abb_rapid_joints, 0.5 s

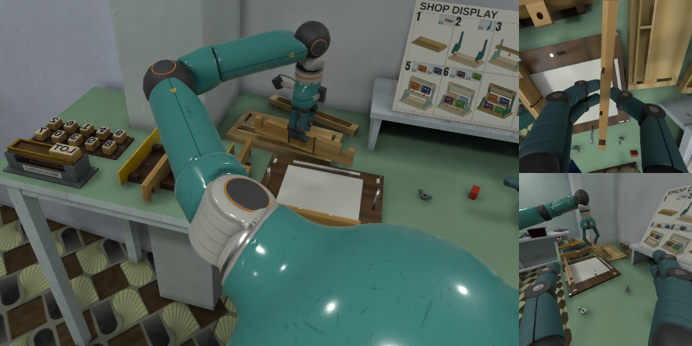R joints 36 46 19 124 108 -64 61, 456 -164 247, 35 93 -7, 94 -35 -1, 126, tips 0 -75 146, 12 74 147, -12 74 147. L joints 100 77 -60 100 -85 95 41, 528 276 140, 10 -1 -100, 99 -10 10, 8, tips 0 13 145, 12 -13 146, -12 -13 146. Torso joints 420. Base. Camera -293 57 691, 72 29 -63, 40 -91 5
T_ROB_R: MoveAbsJ [36.4,45.7,19.0,123.7,107.7,-63.7,61.2], vmax, fine, tool0;
T_ROB_R: g_MoveTo 126.1;
T_ROB_R: Set_thumb [0.0,-74.9,145.6];
T_ROB_R: Set_index [11.5,73.6,146.7];
T_ROB_R: Set_middle [-11.5,73.6,146.7];
T_ROB_L: MoveAbsJ [99.9,76.5,-60.5,99.7,-84.6,95.1,41.4], vmax, fine, tool0;
T_ROB_L: g_MoveTo 8.3;
T_ROB_L: Set_thumb [0.0,12.6,144.9];
T_ROB_L: Set_index [11.5,-12.8,146.2];
T_ROB_L: Set_middle [-11.5,-12.8,146.4];
Set_torso [420.4];
Set_base [0.0,0.0,0.0];

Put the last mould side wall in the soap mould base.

T_ROB_R: MoveAbsJ [36.3,45.7,18.9,123.8,107.7,-63.7,61.1], vmax, fine, tool0;
T_ROB_L: MoveAbsJ [100.5,64.8,-63.4,94.7,-91.6,92.8,60.8], vmax, fine, tool0;
T_ROB_L: g_MoveTo 0.0;
T_ROB_L: Set_thumb [0.0,-3.3,137.8];
T_ROB_L: Set_index [11.5,-1.2,141.1];
T_ROB_L: Set_middle [-11.5,-0.5,140.9];
Set_base [-0.2,0.1,0.0];
